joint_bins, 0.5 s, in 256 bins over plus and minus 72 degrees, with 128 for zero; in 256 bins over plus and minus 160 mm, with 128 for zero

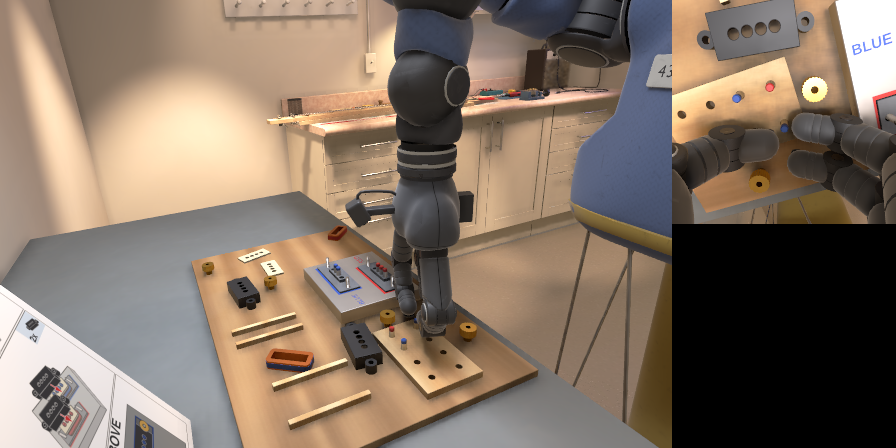R joints 118 22 -118 133 -61 7 -55, 522 -39 30, 0 0 -100, -31 -95 0, 7, tips 0 -15 159, 15 15 161, -15 14 160. Torso joints 607. Camera 749 333 319, -30 -89 -36, -94 34 -6

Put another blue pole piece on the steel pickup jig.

126 128 127 128 128 126 128 12 128 128 128 128 128 128 128 128 128 128
